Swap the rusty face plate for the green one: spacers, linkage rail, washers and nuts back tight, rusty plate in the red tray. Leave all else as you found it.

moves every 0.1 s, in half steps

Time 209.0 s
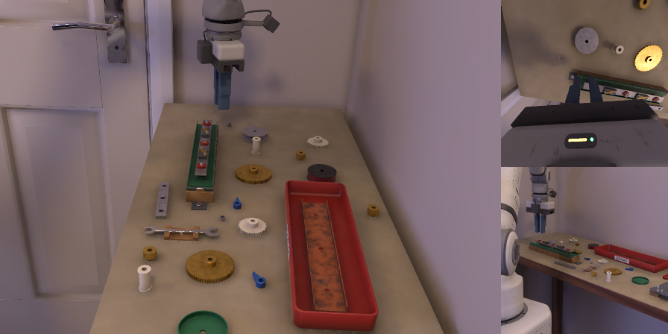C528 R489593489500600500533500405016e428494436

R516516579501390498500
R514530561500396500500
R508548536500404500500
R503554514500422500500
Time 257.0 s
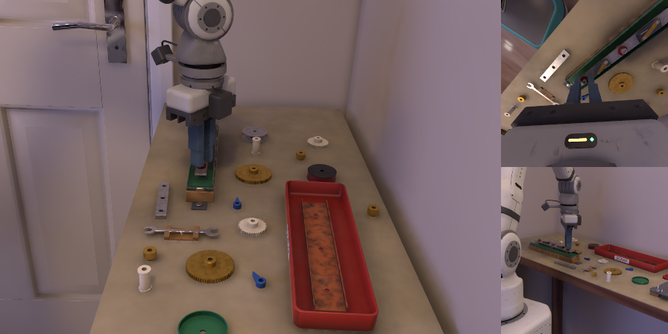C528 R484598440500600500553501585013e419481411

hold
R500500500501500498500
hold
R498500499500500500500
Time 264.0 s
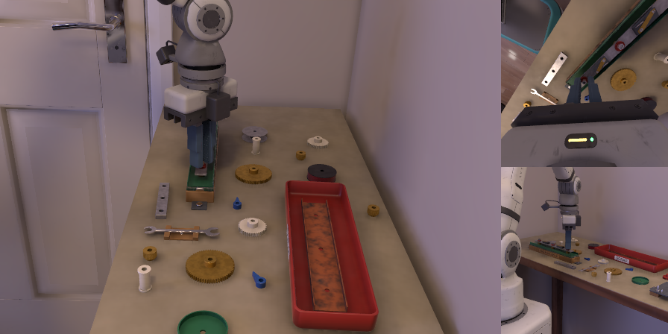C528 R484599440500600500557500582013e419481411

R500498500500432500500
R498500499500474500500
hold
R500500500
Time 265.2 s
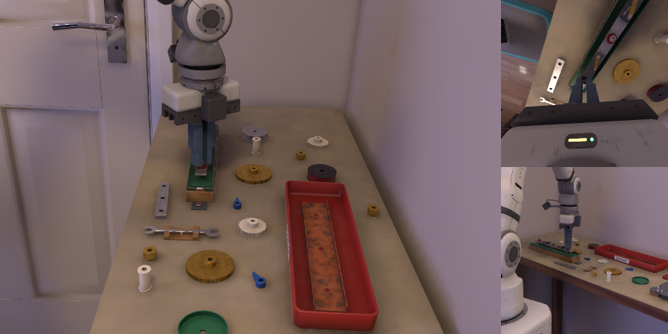C528 R483599440500600500586500551007e419481411

R500500500500616500500
R500500500500616500500
R500500500500616500500
R500500500500616500500
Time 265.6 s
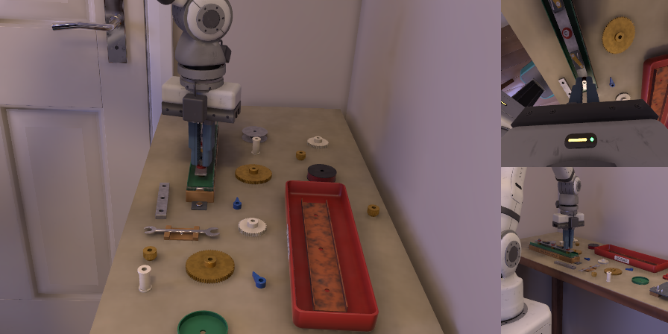C528 R484599440500600500596500470007e419481411

R500500500500616500500
R500500500500616500500
R500500500500616500500
R500500500500616500500
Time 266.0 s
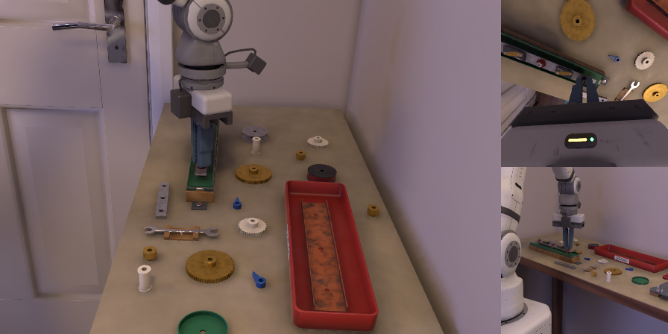C528 R484599440500600499551500414007e419481411

R500500500500616500500
R500500500501616498500
R500500500501616498500
R500500500500616500500
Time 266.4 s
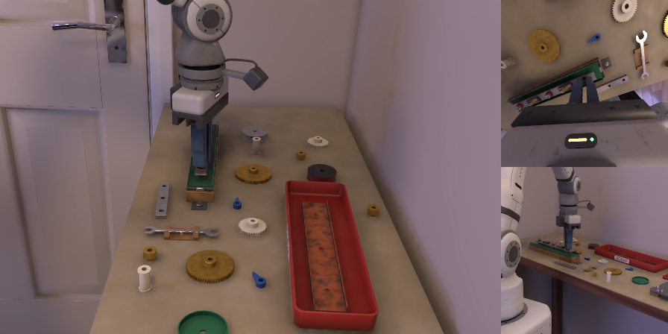C528 R484599440500600499460500408007e419481411

R500498500500616500500
R500498500500616500500
R500500500501616498500
R500500500501616498500
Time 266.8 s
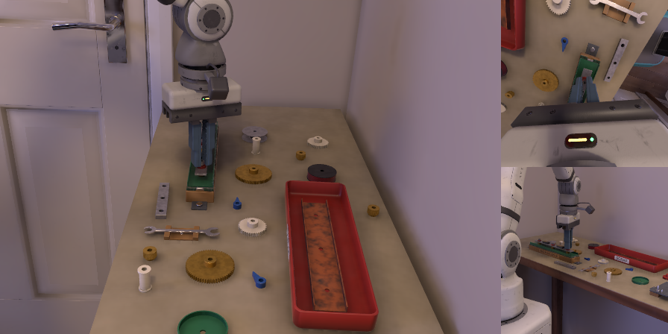C528 R484599440500600499405500468007e419481411

R500498500501616498500
R500498500500616500500
R500498500500616500500
R500498500500616500500
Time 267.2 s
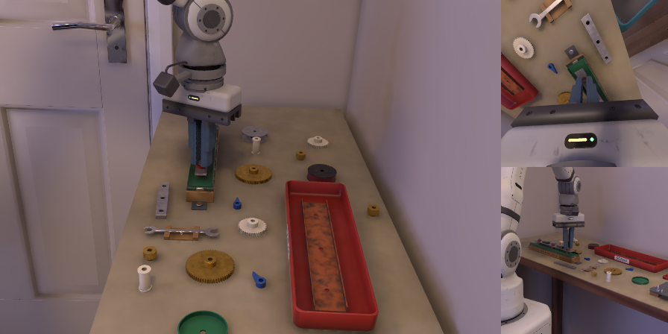C528 R483599440500600499413500549007e419481411

R500498500501608498500
R500498500501570498500
hold
R500498500500504500500
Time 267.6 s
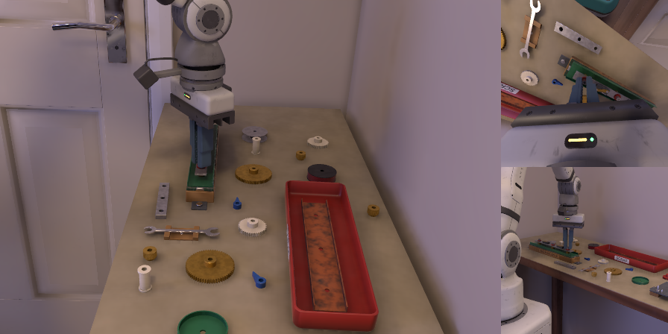C528 R483599440500600500440500580007e419481411

hold
R500498500500498500510
R500498500500494500506
R500498500500486500500
R500500500500464500500
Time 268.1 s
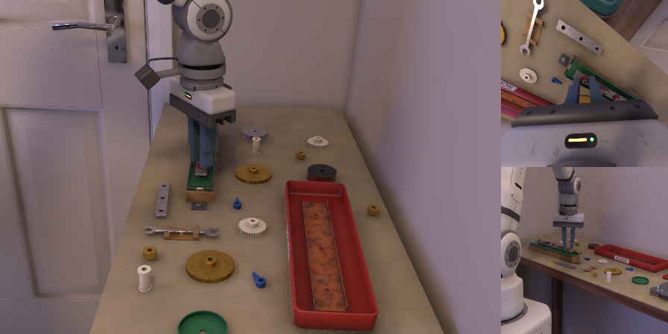C528 R484598440500600500434500575017e419481411

R500500500500438500500
R500500500500412500500
R500500500500396500500
R498500499500388500500
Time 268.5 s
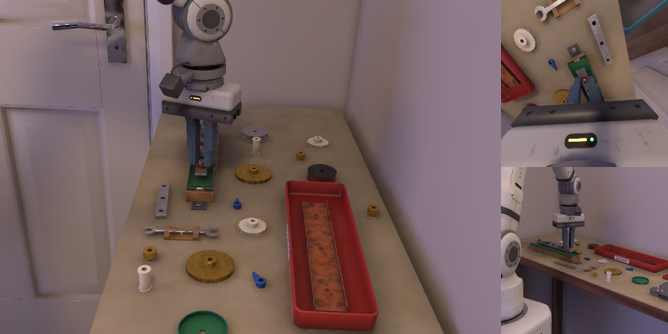C528 R484599440500600500402500520013e419481411

R500500500500386500500
R500500500500384500500
R500500500500384500500
R500500500500386500500
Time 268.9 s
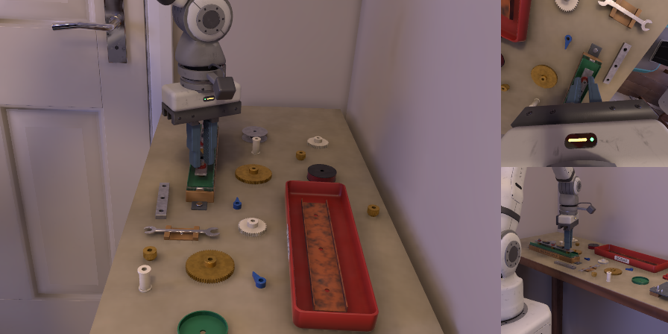C528 R484599440500600500419500441013e419481411

R500498500498386499500
R500498500498386499500
R498500499500386500500
R498500499499384502500
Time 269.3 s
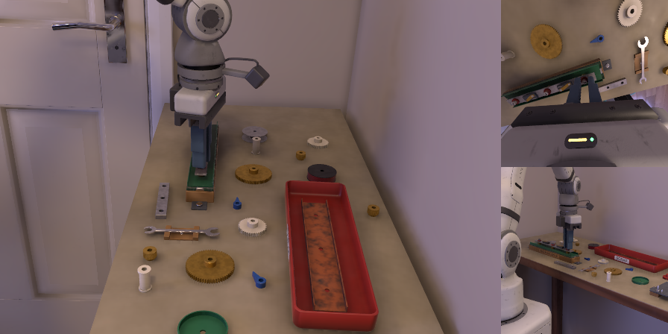C528 R483599440500600500489500401013e419481411

R500500500499384502500
R502500501500386500500
R500500500500386500500
R498500499500386500500
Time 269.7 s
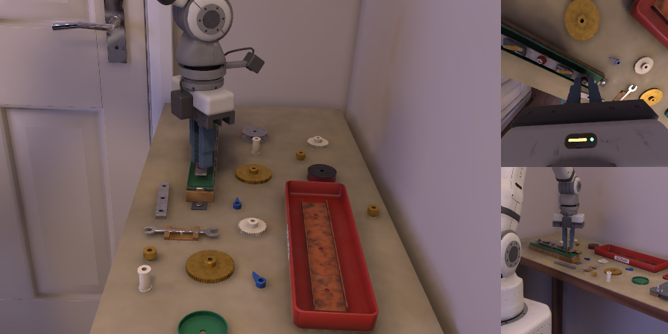C528 R484599440500600500566500425013e419481411

R500500500500386500500
R500500500500386500500
R500498500500384500500
R500498500500384500500
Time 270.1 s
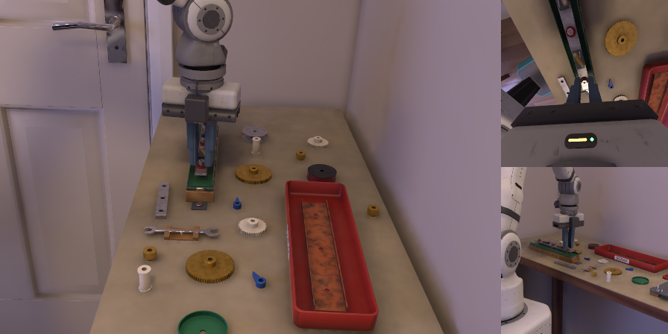C528 R484599440500600500600500498013e419481411

R500500500500386500500
R500500500500386500500
R500500500500386500500
R500498500500386500500
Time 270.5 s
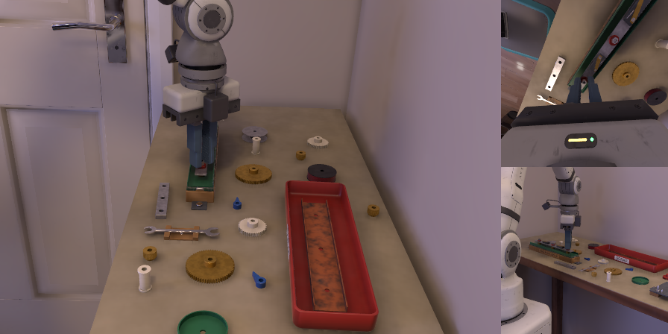C528 R484599440500600500569500572013e419481411

R498500499500392500500
R500500500500430500500
hold
R500500500501496498500
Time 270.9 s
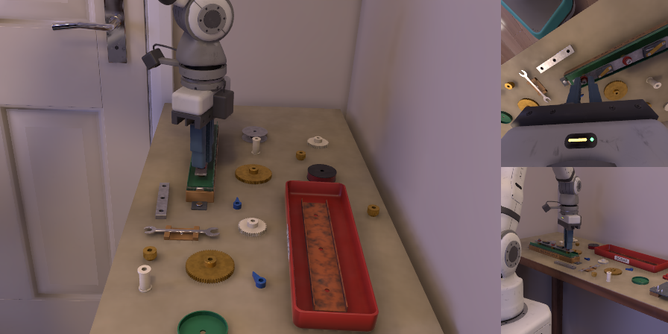C528 R484599440500600500534500594013e419481411

hold
hold
R500498500500506500487
R500500500500516500500
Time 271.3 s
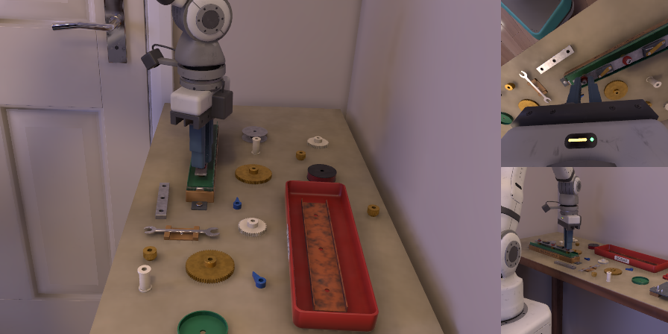C528 R483599440500600500537500593008e419481411

R500500500500538500500
R500500500500562500500
R500500500500586500500
R500500500500604500500
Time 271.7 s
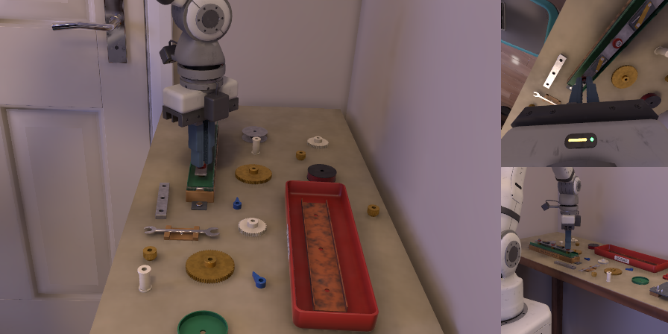C528 R483599440500600500577500564007e419481411

R500500500500614500500
R500500500500614500500
R500500500500614500500
R500500500500614500500
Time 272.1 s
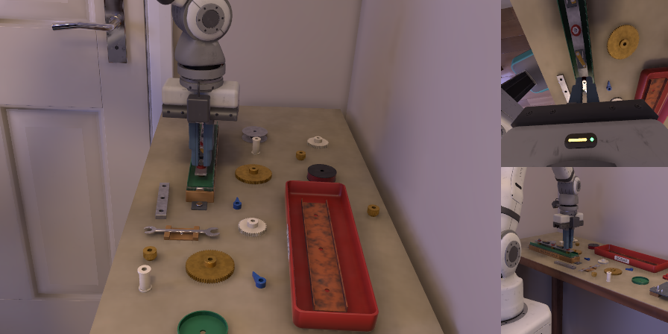C528 R483599440500600499599500487007e419481411

R500500500500616500500
R500500500500616500500
R500500500500614500500
R500500500500614500500
